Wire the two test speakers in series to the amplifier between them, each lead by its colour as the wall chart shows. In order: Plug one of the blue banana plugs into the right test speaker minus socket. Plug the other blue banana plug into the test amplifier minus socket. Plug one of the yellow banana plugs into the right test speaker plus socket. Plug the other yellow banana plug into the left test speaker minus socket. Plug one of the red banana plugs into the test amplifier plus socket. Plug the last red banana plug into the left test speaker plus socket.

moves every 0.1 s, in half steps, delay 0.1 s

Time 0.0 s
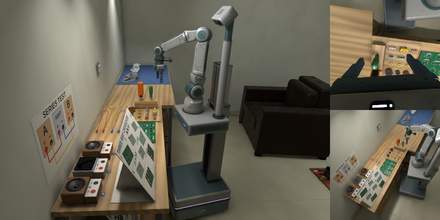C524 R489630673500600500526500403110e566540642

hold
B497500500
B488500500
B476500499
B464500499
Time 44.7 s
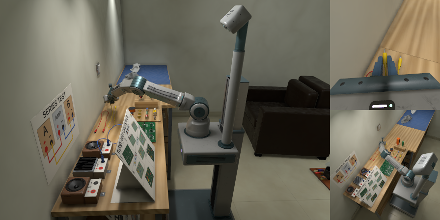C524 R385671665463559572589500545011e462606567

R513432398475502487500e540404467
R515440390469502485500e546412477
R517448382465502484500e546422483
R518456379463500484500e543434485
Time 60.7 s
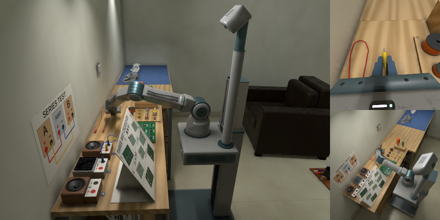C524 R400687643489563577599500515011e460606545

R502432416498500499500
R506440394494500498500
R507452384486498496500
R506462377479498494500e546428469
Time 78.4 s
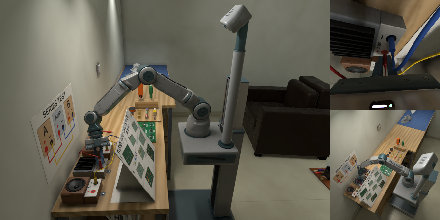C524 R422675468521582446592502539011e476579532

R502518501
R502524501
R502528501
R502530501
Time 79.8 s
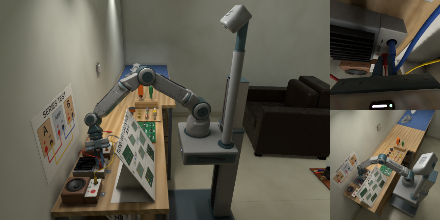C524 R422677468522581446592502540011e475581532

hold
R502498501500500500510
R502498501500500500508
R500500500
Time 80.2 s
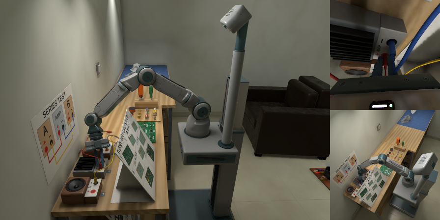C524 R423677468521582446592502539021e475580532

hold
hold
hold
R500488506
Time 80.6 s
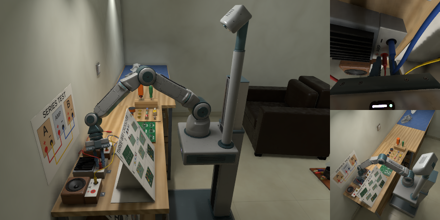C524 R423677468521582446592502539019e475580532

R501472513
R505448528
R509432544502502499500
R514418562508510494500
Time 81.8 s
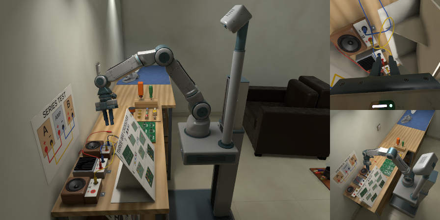C524 R428642513516592464594475477021e498556542

R486502627529558483500
R479520623528560487500
R472534619527558491500
R466548611527558493500
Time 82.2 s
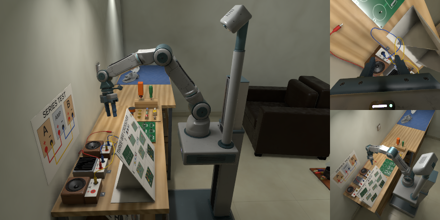C524 R424643539513596477572475435050e498556544

R462562604526560495500
R458574592526560497500
R459584584525560499500e441554488
R456592571525556500500
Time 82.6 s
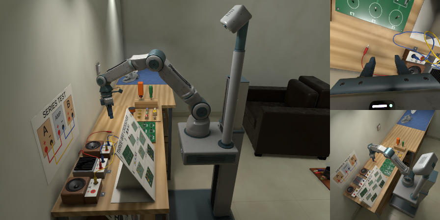C524 R415657561510599490536487407050e488563546

R458598557520546503500
R464596542514530504500
R472588528508516502500
R482566512
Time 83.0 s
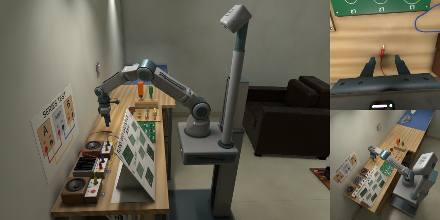C524 R407677572508600500507499400050e475577544

R491542502
R496518499
hold
hold
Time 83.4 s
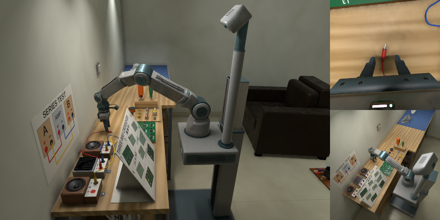C524 R405685573508600501506500400050e471583545

hold
R502502501499506502478
R501506502499520502500
R501508502500526500500
R501510502500524500500
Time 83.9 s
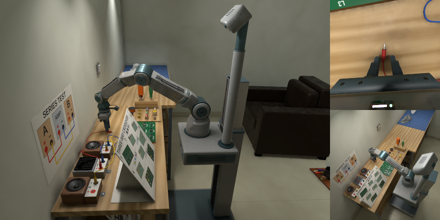C524 R405686573507600500496500400028e471583545

R501512502500520500500
R504512501500514500500
R502510501500508500500
R500510500
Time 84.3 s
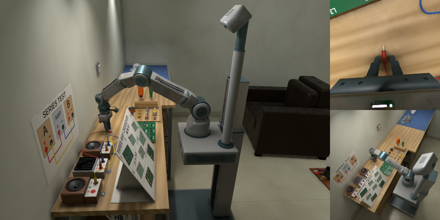C524 R405688573507600499484500401028e470585545

R500512500
R500512500
R500512500
R500512500
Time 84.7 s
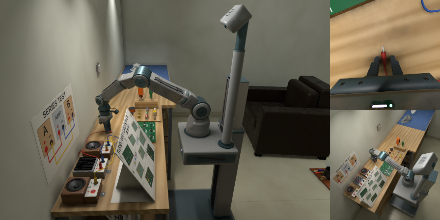C524 R405690573507600499483500401028e469586545

R500512500
R500510500
R500500500
hold
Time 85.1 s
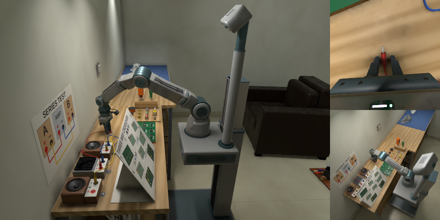C524 R405692573506600498483500401028e469587545

hold
hold
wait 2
R502500501500500500472
hold
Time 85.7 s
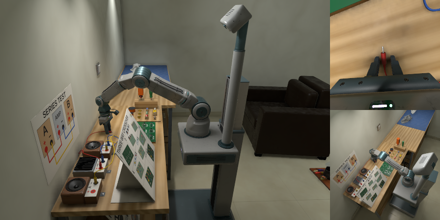C524 R405692573507600499483500401028e469587545

hold
hold
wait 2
R499494502500494500500
R499488504499484502500
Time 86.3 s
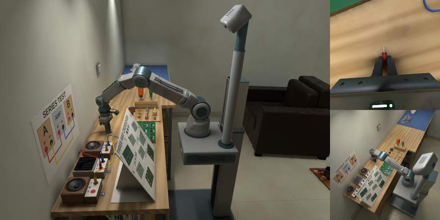C524 R405692573507600499483500401011e469587545

R500486508499464502500
R503488511499446502500
R502492515499428502500
R501494519499416502500
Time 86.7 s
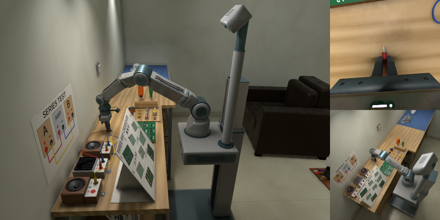C524 R406689575506600500508499400011e470584547

R503496521500412500500
R503498521500412500500
R503502519502412501500
R503504519502412501500e508492525
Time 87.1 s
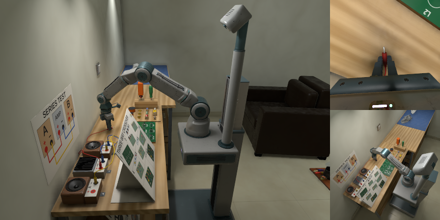C524 R406688579504600503565500424011e472581554

R504506518502422499500e504496522
R502508515501434498500e503498521
R502512509501454498500
R501512504500474500517
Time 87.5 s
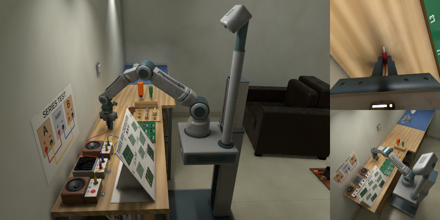C524 R406690583502600506596500472011e473580559

R499508502
R499502502500498500500
R500500500
hold
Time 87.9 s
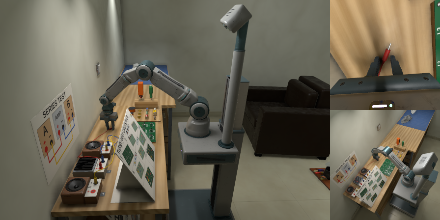C524 R406691584501600506599500484028e473581561

hold
hold
hold
R501494502509500498500
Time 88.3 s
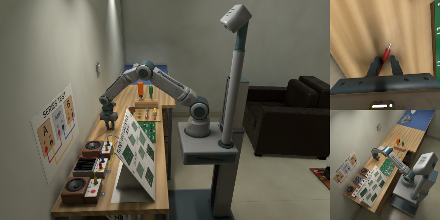C524 R406691584501600506599500484028e473581561

R501490504519500497500
R501480504535502493500
R503472505551504489522
R503466503562504486500
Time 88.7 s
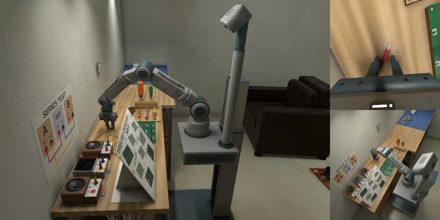C524 R407689585504598520599500483028e472581553

R504464501568504485500
R502472499566504487500
R501486496559504489500
R501502498543502493500
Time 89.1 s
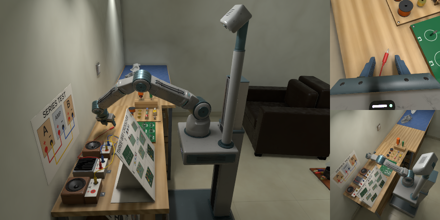C524 R407683585513579560598499480050e470589529

R500512500526500495500
hold
R501504502504502499500
hold
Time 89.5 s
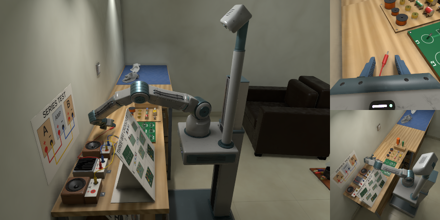C524 R408684584517563576598500479050e468599520

R500500500500500500500
R500500500500498500486
R501504502
R503506505
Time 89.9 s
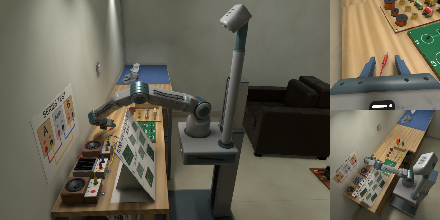C524 R408684584517563576598500478050e468600520

R502508507498500499500
R502510507
R502510507
R501510504500498500500
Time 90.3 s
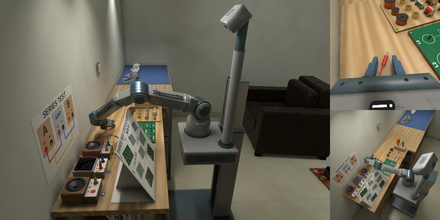C524 R408686586517563576598500478036e467600521

R501512502
R500512500
R500512500
R500512500
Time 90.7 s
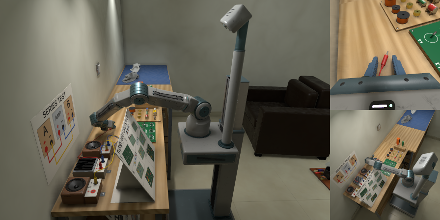C524 R408688586516563576598500479036e467601521

R502512501
R500510500
R500510500
R500500500
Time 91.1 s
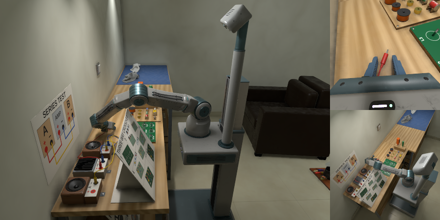C524 R408690586516563576598500479036e466603521

hold
hold
hold
hold
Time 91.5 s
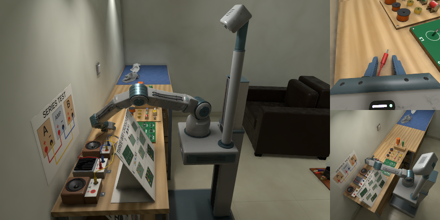C524 R408690586516563576598500479036e466603521

hold
R500500500500500500464
hold
hold
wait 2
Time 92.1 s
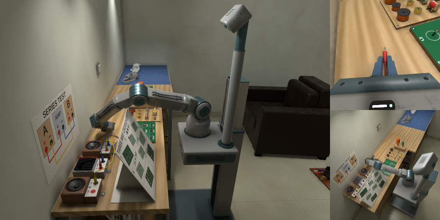C524 R408690586516563576598500479011e466603521

hold
R500500500500500500507
hold
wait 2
R499500502
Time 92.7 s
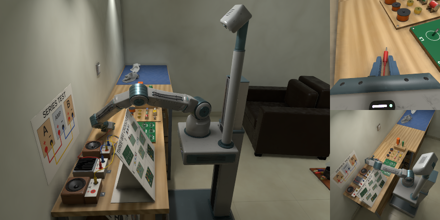C524 R408690586516563576598500479018e466603521

R501498504
R502498507
R502500507
hold
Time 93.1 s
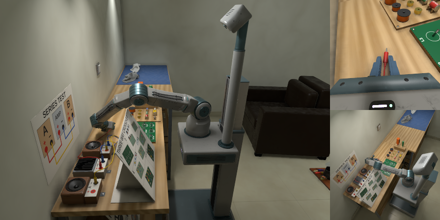C524 R408690587516563576598500479018e466602521

hold
R500500500500500500482
hold
hold
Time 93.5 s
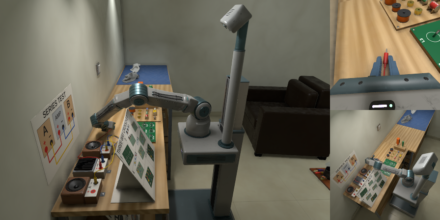C524 R408690587516563576598500479011e466603521

hold
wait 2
R502486501
R502470499
R505444489
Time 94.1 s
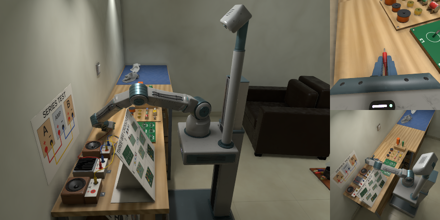C524 R409689587516563576598500479010e466602521

R506422477
R510406457496500499500
R508404438490498497500
R507410419482496497500
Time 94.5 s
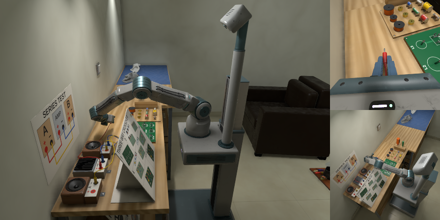C524 R410674582516564575598500480010e472591520

R508418409474494497500
R508426401466490497500
R505434396461490498500e546440513
R503444389459490497500
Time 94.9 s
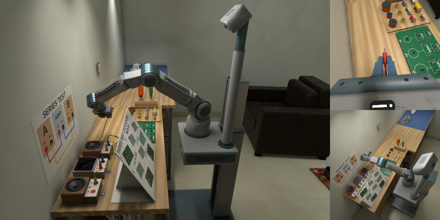C524 R412656563513576564599495486010e483575520

R503452381460488495500
R504458377460488495500
R505464375459488497500
R506472371459488497500
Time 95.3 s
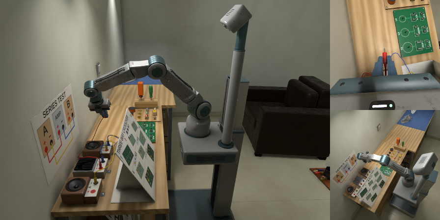C524 R414645539511591541599489497010e490566523

R504478369460488495500
R504486369460490495500
R505492367459490497500e496506493
R505500367457488497500e493512488
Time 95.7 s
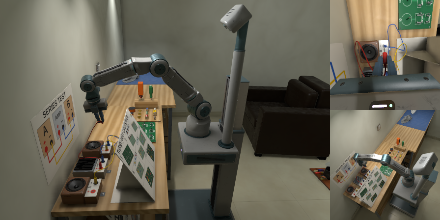C524 R415639511511598514599487509010e491564524

R505506365457488497500
R505516367459488497500
R506522369459490497500
R508530372460490495500
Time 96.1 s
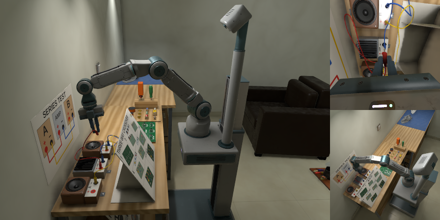C524 R417640483514598486597489522010e489567521

R505536373460490495500
R507546375459488497500
R510552380459490497500
R512562387463492498500
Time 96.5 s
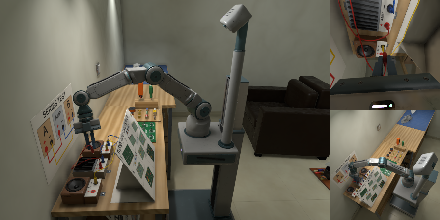C524 R419647456520590461594494533010e483575518

R511570397469492498500e469558475
R513574414478494498500e477556471
R515574438488498499500
R514558464
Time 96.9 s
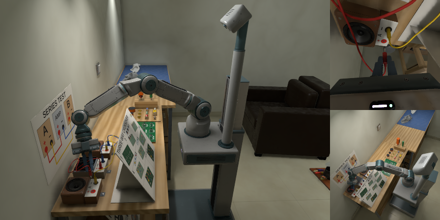C524 R422660434525579444592499540010e477586513

R510538484
R505520497
hold
hold
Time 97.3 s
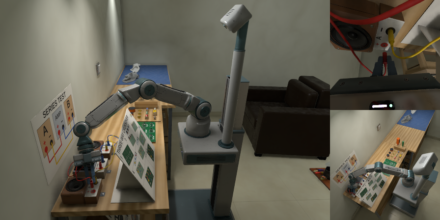C524 R425669429525578442592500540010e476591511

R498500499
hold
R500500500
hold
R499500502
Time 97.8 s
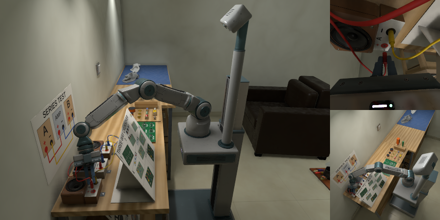C524 R425669429525578442592500540010e476591511

R499504502
R501506502
R501506502
R499506502
R500510500
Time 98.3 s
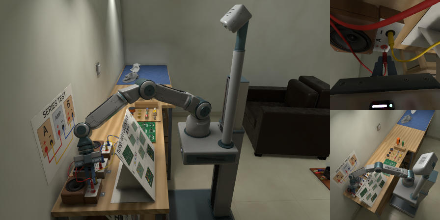C524 R425670430525578442592500539010e476591511

R500512500
R500512500
R500512500
R500514500500500500500
